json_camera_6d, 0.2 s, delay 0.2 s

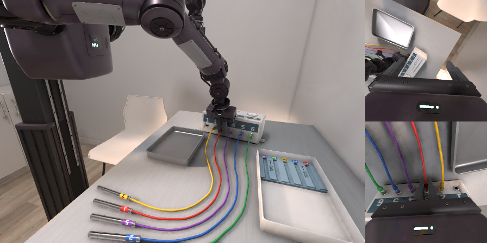R 171 38 795, 17 77 61, -86 -19 47, 10. L 51 -301 831, -1 93 36, 4 -36 93, 110. Camera 366, 1 -93 -36
{"right": {"position": [0.171, 0.038, 0.795], "rotation": [-0.480, 0.610, -0.630, -0.860, -0.187, 0.475], "gripper": 0.010}, "left": {"position": [0.051, -0.301, 0.831], "rotation": [-0.999, -0.023, 0.035, 0.041, -0.362, 0.931], "gripper": 0.110}}

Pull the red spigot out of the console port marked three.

{"right": {"position": [0.143, 0.030, 0.755], "rotation": [-0.492, 0.599, -0.632, -0.857, -0.203, 0.474], "gripper": 0.000}, "left": {"position": [0.050, -0.301, 0.830], "rotation": [-0.999, -0.023, 0.035, 0.041, -0.362, 0.931], "gripper": 0.110}}
